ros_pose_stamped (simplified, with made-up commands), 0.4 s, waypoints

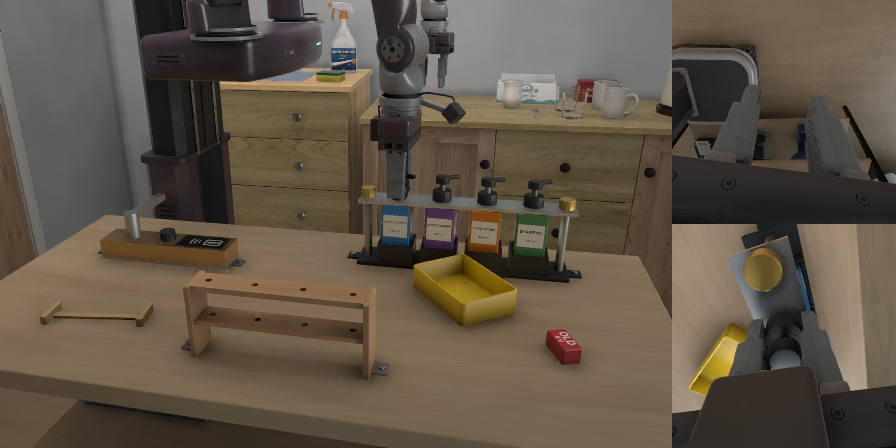R 395 -286 133, -1 0 -100, 6 100 0, 29. L 365 367 202, 0 0 -100, 99 -17 0, 39. Base. Camera 555 -1223 453, -25 89 -38, 96 27 -2
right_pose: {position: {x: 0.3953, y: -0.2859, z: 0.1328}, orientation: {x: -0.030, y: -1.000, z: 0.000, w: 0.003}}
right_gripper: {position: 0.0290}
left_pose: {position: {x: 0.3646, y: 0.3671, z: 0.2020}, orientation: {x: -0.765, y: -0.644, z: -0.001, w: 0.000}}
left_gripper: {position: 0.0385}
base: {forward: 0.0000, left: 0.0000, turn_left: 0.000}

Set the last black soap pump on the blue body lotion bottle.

right_pose: {position: {x: 0.3954, y: -0.2859, z: 0.1330}, orientation: {x: -0.030, y: -1.000, z: 0.000, w: 0.003}}
right_gripper: {position: 0.0440}
left_pose: {position: {x: 0.3644, y: 0.3674, z: 0.2019}, orientation: {x: -0.765, y: -0.644, z: -0.002, w: 0.000}}
base: {forward: 0.0001, left: 0.0000, turn_left: 0.000}
